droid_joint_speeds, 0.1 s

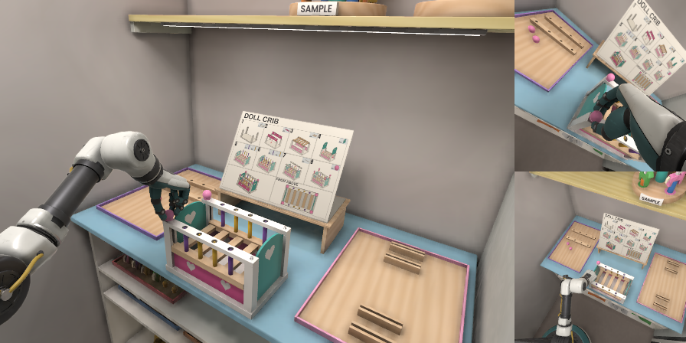R joints 19 3 95 -9 -79 20, 532 -281 181, 0 1 -100, 94 -35 -1, 18, tips 14 29 124, 24 62 126, 7 62 125, -9 40 59, -21 40 53. Torso joints 440. Base. Camera -99 -637 601, 90 19 -40, 22 -97 3

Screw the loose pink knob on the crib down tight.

[0.38, -0.34, -0.78, -1.28, -0.49, 1.99, 0.96, 0.000, 0.000, 0.000, 0.000, 0.000, 0.000, 0.000, 0.000, 0.000, 0.000, 0.000, 0.000, 0.000, 0.000, 0.000, 0.000, 0.000, 0.000, 0.00]
